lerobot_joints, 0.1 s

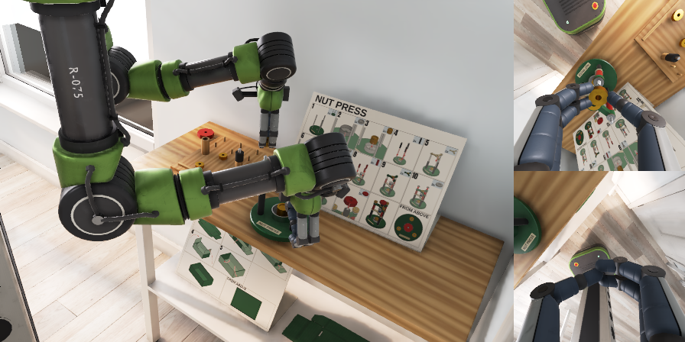R joints 18 -7 108 41 -99 96, 422 -256 177, 0 0 -100, -28 -96 0, 0, tips 0 -4 128, 12 4 130, -12 5 130. L joints -34 16 91 -42 -106 -98, 514 9 244, 0 0 -100, 50 87 0, 18, tips 0 18 145, 12 -17 146, -12 -16 146. Torso joints 828. Base. Camera -32 -770 770, 47 69 -55, 85 -52 7
{"right_j1.pos": 17.8, "right_j2.pos": -7.0, "right_j3.pos": 107.9, "right_j4.pos": 40.8, "right_j5.pos": -98.9, "right_j6.pos": 95.9, "right_grip.pos": 0, "right_thumb_x.pos": 0.0, "right_thumb_y.pos": -4.2, "right_thumb_z.pos": 128.1, "right_index_x.pos": 11.5, "right_index_y.pos": 3.8, "right_index_z.pos": 130.4, "right_middle_x.pos": -11.5, "right_middle_y.pos": 5.4, "right_middle_z.pos": 130.4, "left_j1.pos": -34.4, "left_j2.pos": 16.3, "left_j3.pos": 91.3, "left_j4.pos": -41.7, "left_j5.pos": -105.9, "left_j6.pos": -98.0, "left_grip.pos": 14, "left_thumb_x.pos": 0.0, "left_thumb_y.pos": 18.3, "left_thumb_z.pos": 144.6, "left_index_x.pos": 11.5, "left_index_y.pos": -16.9, "left_index_z.pos": 146.4, "left_middle_x.pos": -11.5, "left_middle_y.pos": -15.8, "left_middle_z.pos": 145.9, "t1.pos": 828.4, "forward.pos": 0.0, "left.pos": 0.0, "turn_left.pos": 0.0}

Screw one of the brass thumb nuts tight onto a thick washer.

{"right_j1.pos": 17.8, "right_j2.pos": -7.0, "right_j3.pos": 107.9, "right_j4.pos": 40.8, "right_j5.pos": -98.9, "right_j6.pos": 95.9, "right_grip.pos": 0, "right_thumb_x.pos": 0.0, "right_thumb_y.pos": -3.8, "right_thumb_z.pos": 128.1, "right_index_x.pos": 11.5, "right_index_y.pos": 3.6, "right_index_z.pos": 129.6, "right_middle_x.pos": -11.5, "right_middle_y.pos": 4.8, "right_middle_z.pos": 130.1, "left_j1.pos": -34.2, "left_j2.pos": 16.4, "left_j3.pos": 90.7, "left_j4.pos": -41.3, "left_j5.pos": -105.6, "left_j6.pos": -97.8, "left_grip.pos": 3, "left_thumb_x.pos": 0.0, "left_thumb_y.pos": 4.8, "left_thumb_z.pos": 139.8, "left_index_x.pos": 11.5, "left_index_y.pos": -4.7, "left_index_z.pos": 141.6, "left_middle_x.pos": -11.5, "left_middle_y.pos": -5.6, "left_middle_z.pos": 142.0, "t1.pos": 828.4, "forward.pos": -0.1, "left.pos": 0.1, "turn_left.pos": 0.0}
